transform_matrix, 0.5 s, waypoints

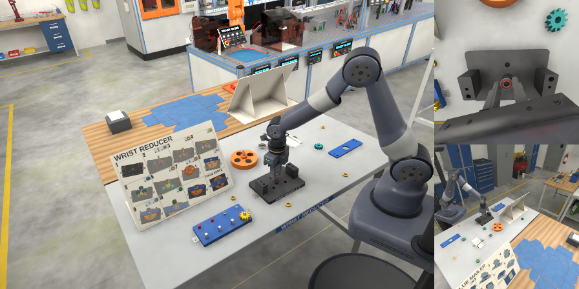R 477 113 61, 0 -1 -100, -8 -100 1, 26. Base. Camera 53 927 834, 55 -62 -56, -78 -63 -8
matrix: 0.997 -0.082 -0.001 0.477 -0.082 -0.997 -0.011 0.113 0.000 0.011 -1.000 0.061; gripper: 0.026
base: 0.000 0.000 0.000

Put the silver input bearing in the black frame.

matrix: 0.997 -0.082 -0.002 0.472 -0.082 -0.997 -0.009 0.112 -0.001 0.009 -1.000 0.046; gripper: 0.000
